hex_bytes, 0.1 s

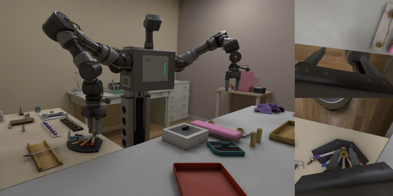R -245 315 828, 0 100 -1, 91 0 -41, 31. L 571 154 1230, 0 100 0, -82 0 -58, 110. Base. Camera 365, 0 18 98, 100 -2 0

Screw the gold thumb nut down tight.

800800800800800800FED800800800800800800000800800800
